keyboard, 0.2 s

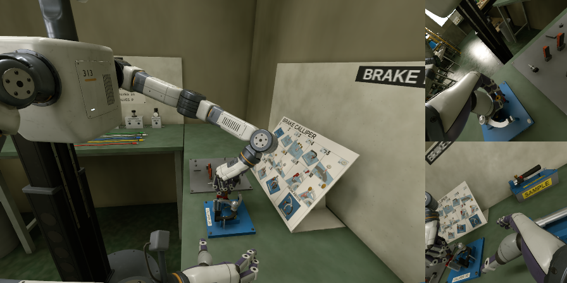R 41 390 308, 25 36 90, 96 0 -27, 96, tips 15 -12 123, 21 106 124, 4 106 125, -13 107 122, -28 104 102. L 56 407 546, -1 100 -1, 100 1 0, 6, tips 19 -36 124, 24 -59 125, 5 -56 124, -10 -41 57, -22 -42 51. Base. Camera 474, 1 37 93, 100 -2 0

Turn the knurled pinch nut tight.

L> w1 e2 x6 thumb -1 0 -1 ring -1 -1 -1
